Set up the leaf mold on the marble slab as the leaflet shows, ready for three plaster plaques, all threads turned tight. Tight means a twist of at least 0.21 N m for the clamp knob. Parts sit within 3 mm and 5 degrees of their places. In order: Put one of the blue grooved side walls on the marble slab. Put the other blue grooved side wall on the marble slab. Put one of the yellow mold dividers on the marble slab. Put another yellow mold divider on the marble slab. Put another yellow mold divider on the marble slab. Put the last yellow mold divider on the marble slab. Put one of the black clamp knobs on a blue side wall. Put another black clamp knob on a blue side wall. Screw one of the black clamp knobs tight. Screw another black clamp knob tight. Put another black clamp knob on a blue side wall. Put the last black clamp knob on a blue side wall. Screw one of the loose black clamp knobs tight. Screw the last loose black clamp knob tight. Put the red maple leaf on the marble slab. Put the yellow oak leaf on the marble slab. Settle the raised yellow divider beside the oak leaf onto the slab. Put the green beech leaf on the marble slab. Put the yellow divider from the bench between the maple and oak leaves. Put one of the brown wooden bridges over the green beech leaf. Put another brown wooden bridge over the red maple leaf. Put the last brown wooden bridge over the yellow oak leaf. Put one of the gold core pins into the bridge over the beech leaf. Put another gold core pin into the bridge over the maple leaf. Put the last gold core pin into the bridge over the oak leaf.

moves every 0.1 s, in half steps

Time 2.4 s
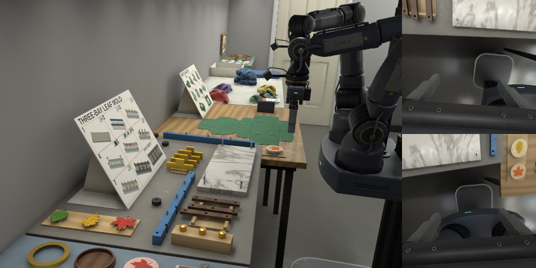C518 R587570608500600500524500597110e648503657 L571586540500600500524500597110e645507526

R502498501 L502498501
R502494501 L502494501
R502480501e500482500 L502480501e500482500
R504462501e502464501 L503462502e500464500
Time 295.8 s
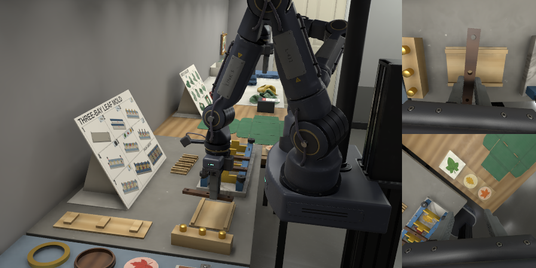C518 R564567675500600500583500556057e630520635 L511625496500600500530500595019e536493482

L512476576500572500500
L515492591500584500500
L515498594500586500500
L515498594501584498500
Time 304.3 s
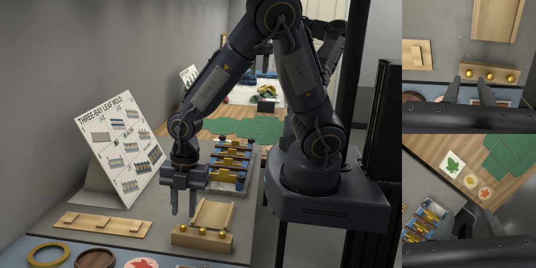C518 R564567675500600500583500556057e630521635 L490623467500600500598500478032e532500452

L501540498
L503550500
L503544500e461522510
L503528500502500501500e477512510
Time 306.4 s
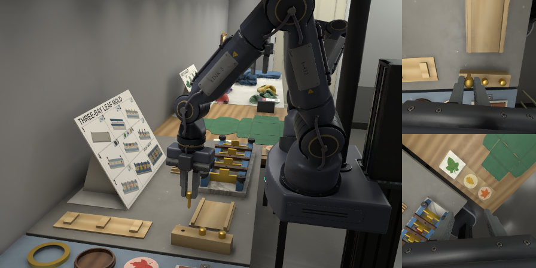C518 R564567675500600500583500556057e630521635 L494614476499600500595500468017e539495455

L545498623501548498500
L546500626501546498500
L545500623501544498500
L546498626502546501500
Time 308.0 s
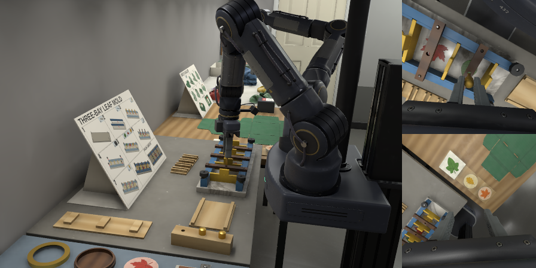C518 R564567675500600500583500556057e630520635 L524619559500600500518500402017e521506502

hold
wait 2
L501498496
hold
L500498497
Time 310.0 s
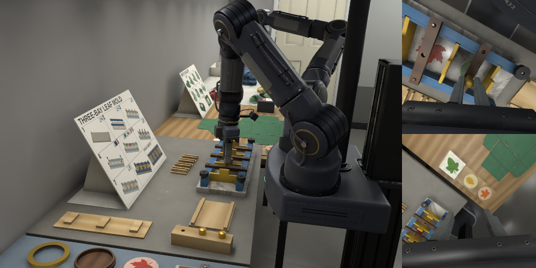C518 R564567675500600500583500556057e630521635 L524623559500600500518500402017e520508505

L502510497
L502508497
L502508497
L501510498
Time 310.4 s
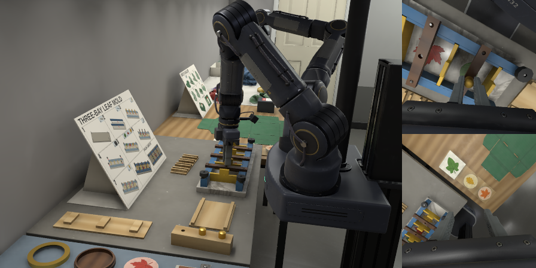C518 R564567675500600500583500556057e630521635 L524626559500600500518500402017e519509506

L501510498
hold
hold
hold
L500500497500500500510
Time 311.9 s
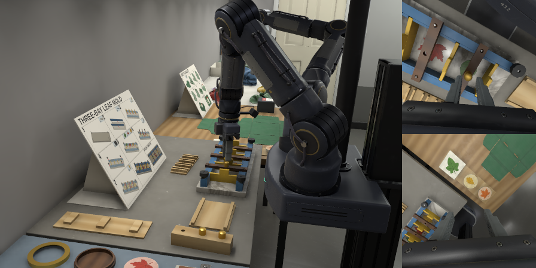C518 R564567675500600500583500556057e630520635 L524619558500600500519500402026e521507503

L485466416500472500500
L475488386500460500500
L474498372500456500506
L473504366500454500500
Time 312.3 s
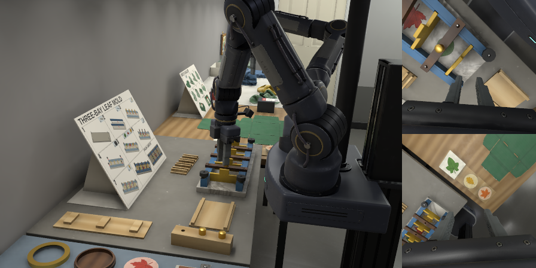C518 R564567675500600500583500556057e630521635 L518617535500600501546501411026e525499486

L473506366500454500500
L474506369498454499500
L475504368498454499500
L473504364500454500500
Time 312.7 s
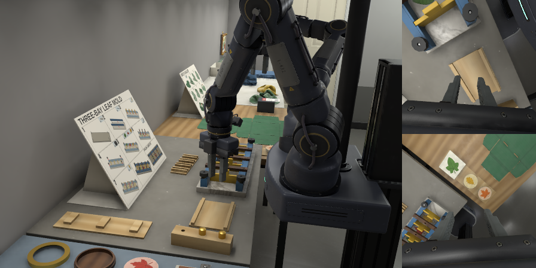C518 R564567675500600500583500556057e630521635 L512618508500600501572500431032e532496468

L475504368499456502500
L472504365499454502500
L472504368498454499500
L472506368498452499500
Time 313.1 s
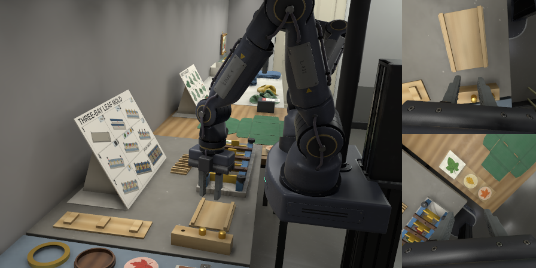C518 R564567675500600500583500556057e630521635 L506619481501600501591500458032e540495455

L475508380499456502500
L479516404499466502500
L487522433499480502500
L495516468498492499500
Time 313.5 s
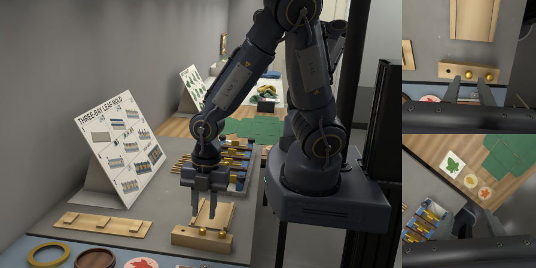C518 R564567675500600500583500556057e630521635 L502622463500600500597500478032e541496450

L499506489
hold
hold
L501500498
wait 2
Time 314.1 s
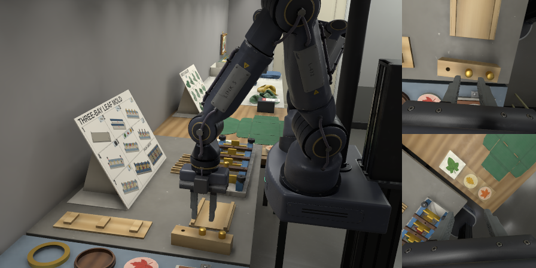C518 R564567675500600500583500556057e630521635 L502623463500600500598500478032e540497450

L502500501
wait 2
L501500498
hold
L501510498
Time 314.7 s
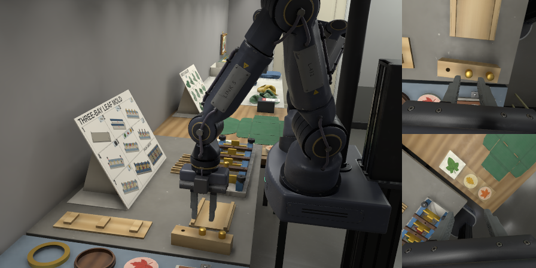C518 R564567675500600500583500556057e630521635 L502623463500600500598500478032e540497450

L501530498
L501546498
L501548498
L501534498e462516513
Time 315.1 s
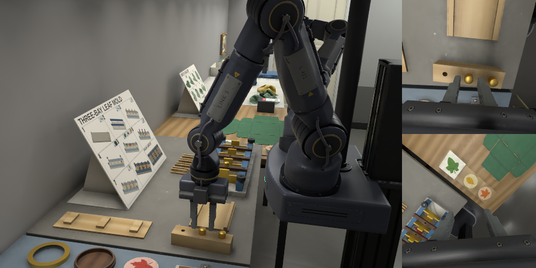C518 R564567675500600500583500556057e630521635 L502631463501600500598499478032e532501451

L501516498
hold
L501500498
L501500498502500501468
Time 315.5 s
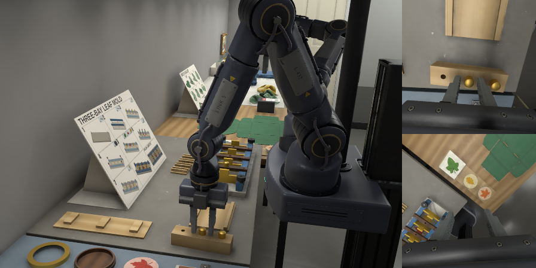C518 R564567675500600500583500556057e630521635 L502633463500600500598500478032e529502452

hold
hold
hold
hold
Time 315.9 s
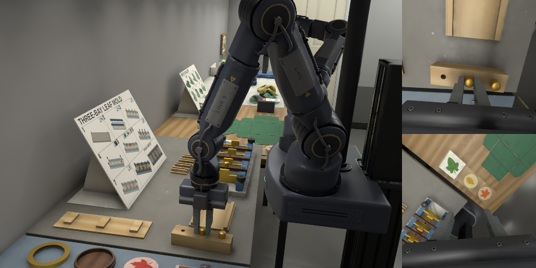C518 R564567675500600500583500556057e630521635 L502633463500600500597500478017e529502452

hold
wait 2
L501466498
L502434501
L504414511
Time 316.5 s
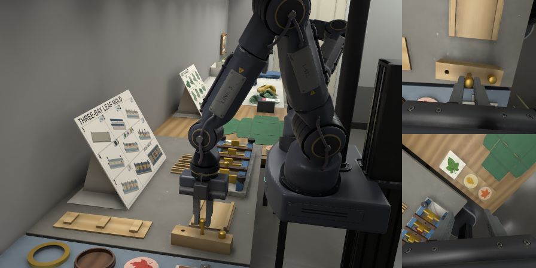C518 R564567675500600500583500556057e630521635 L502624463500600500598500478017e536498451

L509418527500506500500
L514440562500524500500
L521468599500540500500
L527488621500548500500
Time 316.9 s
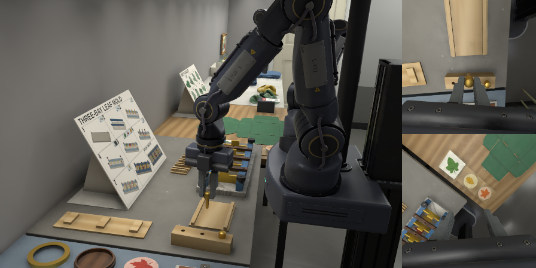C518 R564567675500600500583500556057e630521635 L506614478500600500592500460017e547493453

L527496626500548500500
L528500629501550498500
L528500629501550498500
L527500626503548500500
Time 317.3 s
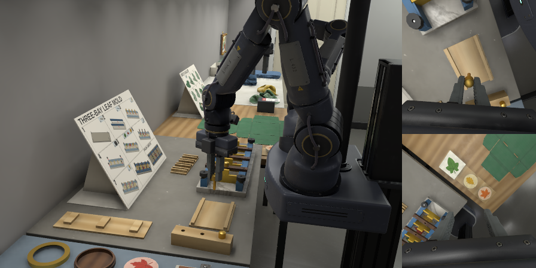C518 R564567675500600500583500556057e630521635 L511614505500600499572500431017e538494461

L527500626502546501500
L527500626502546501500
L529500628501548498500
L529500628501550498500
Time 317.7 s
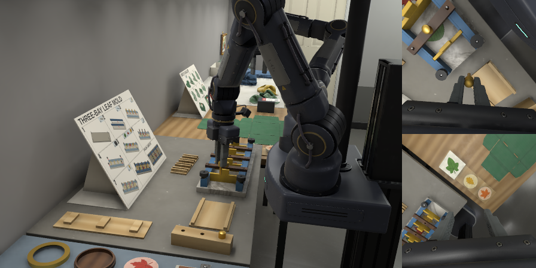C518 R564567675500600500583500556057e630520635 L517614531500600499545499411017e529497477

L529500628500548500500
L527498626502548501500
L529498628503548500500
L527498624503548500500
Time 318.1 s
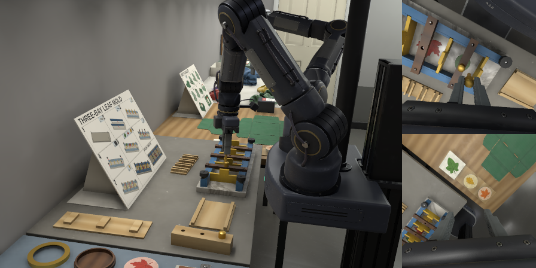C518 R564567675500600500583500556057e630520635 L523614557500600500513500401017e522503495

L527500624502548501500
L525502617502546501500
L524508601500542500500
L517518572500528500500
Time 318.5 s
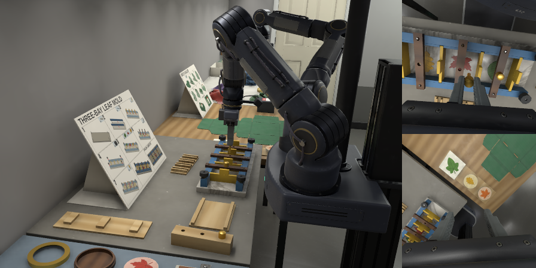C518 R564567675500600500583500556057e630520635 L528615580500600499481499402017e520513513

L509526540502514501500
L503520515
hold
hold
hold
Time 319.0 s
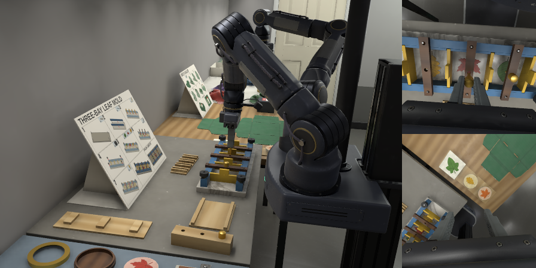C518 R564567675500600500583500556057e630520635 L529618584499600500478500402017e520516519

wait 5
L502500497
L502504497501500498500
L502508497
L502510497
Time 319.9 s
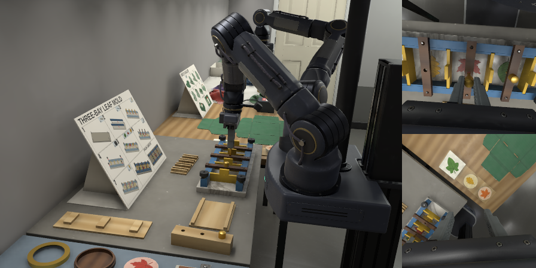C518 R564567675500600500583500556057e630520635 L529619584500600500478500402017e519517519

L502510497
L501510498
L501508498
L501508498
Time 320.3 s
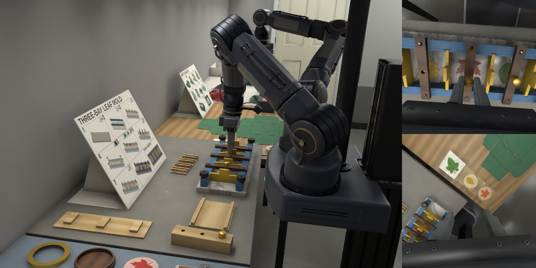C518 R564567675500600500583500556057e630520635 L529622584500600500478500402017e519518520

L501508498
L501510498
L501510498
L502510497
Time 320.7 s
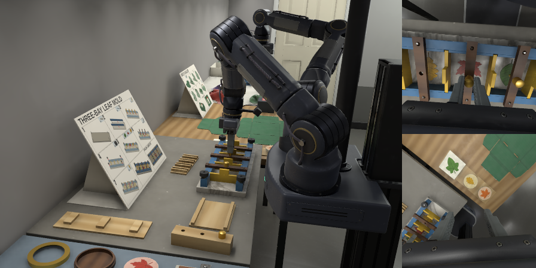C518 R564567675500600500583500556057e630520635 L529624584500600500478500402017e518519521

L502510497
L502510497
L501508498
L500506497
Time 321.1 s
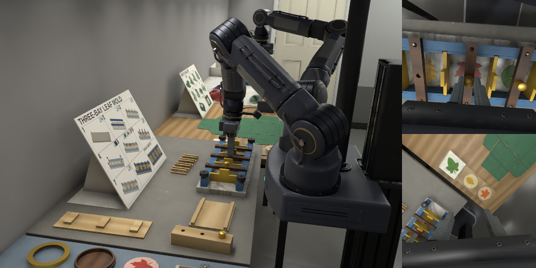C518 R564567675500600500583500556057e630520635 L529626584500600500478500402017e518520522

hold
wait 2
L501498498500500500510
L501498498500500500509
hold
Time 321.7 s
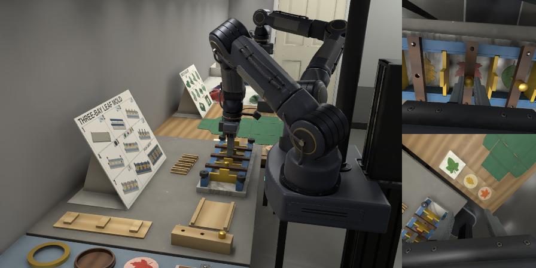C518 R564567675500600500583500556057e630520635 L529627584500600500478500402017e518520522

hold
hold
hold
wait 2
L502466497
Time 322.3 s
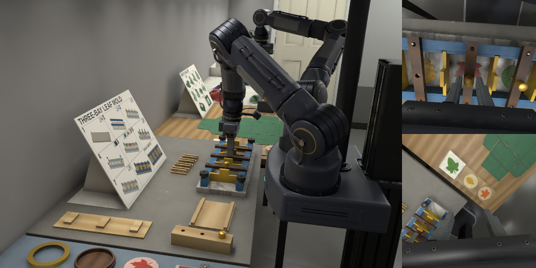C518 R564567675500600500583500556057e630520635 L529627584500600500478500402026e518520522

L502436491500498500500
L496436456501486498500
L493464415502470497500
L490488384504458495500
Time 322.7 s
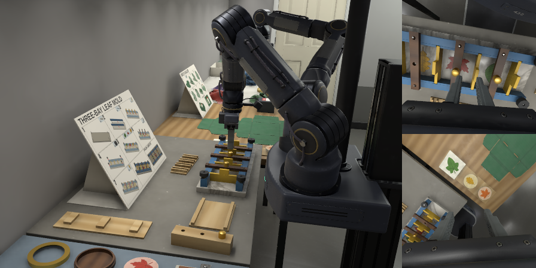C518 R564567675500600500583500556057e630520635 L528616573502600502492502400026e519512512

L489498369504454495506
L489502366502454494500
L489502363502452494500
L487504365503452492500
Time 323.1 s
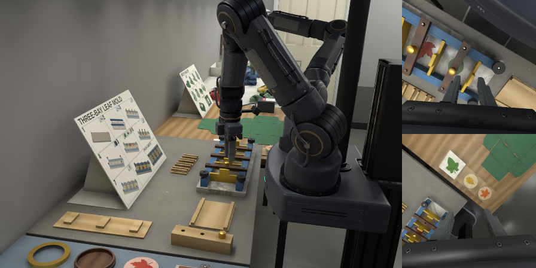C518 R564567675500600500583500556057e630520635 L525617549504600505521504402032e521503490

L488504368503452492500e534468402
L487504365502452494500e543472404
L488502368502452494500
L488504368502452494500
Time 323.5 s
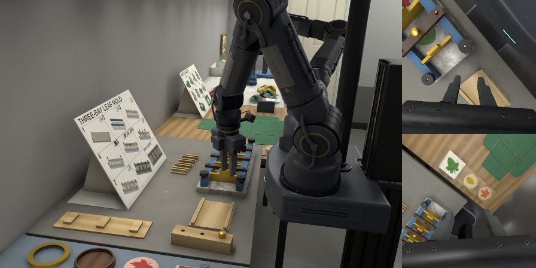C518 R564567675500600500583500556057e630521635 L522618519507599510557504418032e529497470

L486504366502452494500
L487504365504452495500
L487502365504452495500
L486502366502452494500
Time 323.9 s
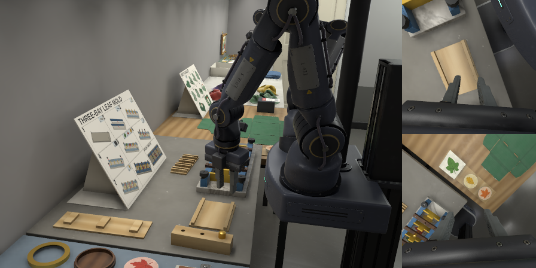C518 R564567675500600500583500556057e630521635 L518618492506599515581504442032e542495453

L486504366502452494500
L485504371502454494500
L485506374502454494500
L488514399501464496500
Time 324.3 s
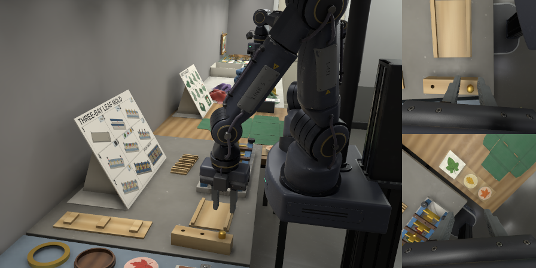C518 R564567675500600500583500556057e630521635 L515620466505598519596501472032e551495446

L492520430500478497500
L496516466498490499500
L499506489
L500500497500500500500
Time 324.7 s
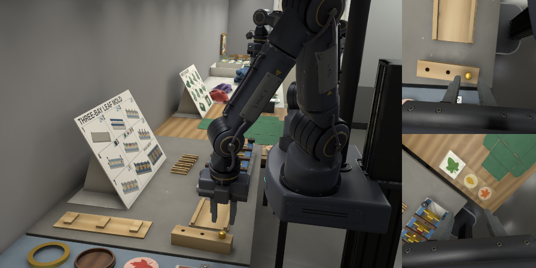C518 R564567675500600500583500556057e630521635 L514622460504598519598500478032e549496444

hold
hold
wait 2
L502500501
L500500503
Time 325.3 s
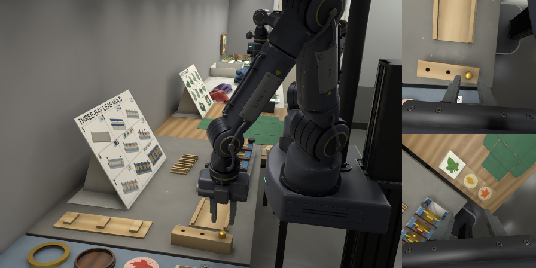C518 R564567675500600500583500556057e630521635 L514622460504598519598500478032e549496443

hold
hold
hold
L501520498
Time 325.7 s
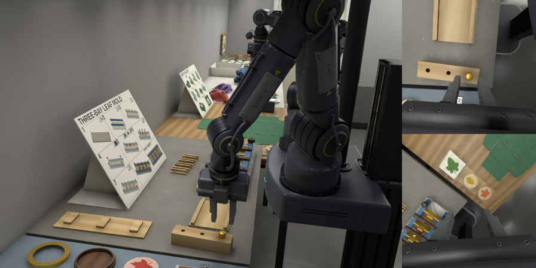C518 R564567675500600500583500556057e630521635 L514622460504598519598500478032e549496444

L501540498
L501550498
L501544498
L501526498
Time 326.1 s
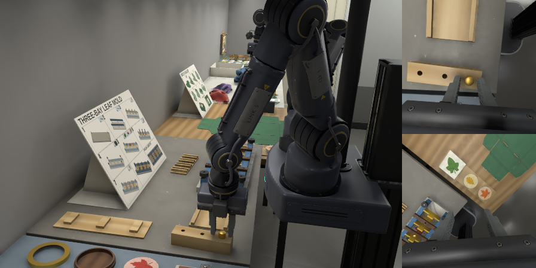C518 R564567675500600500583500556057e630521635 L514632460505598520598500478032e541501440

hold
hold
L502500501500500500468
hold
L501500498
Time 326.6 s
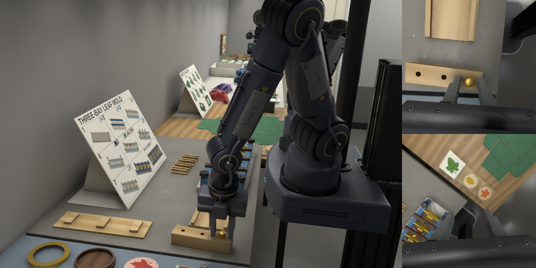C518 R564567675500600500583500556057e630521635 L514632460505598519598500478032e539502440

hold
hold
hold
hold
hold
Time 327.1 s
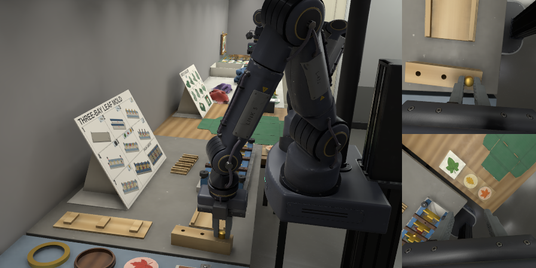C518 R564567675500600500583500556057e630521635 L514632460505598519598500478017e539502440

hold
hold
L500466500
L502434501
L504414511
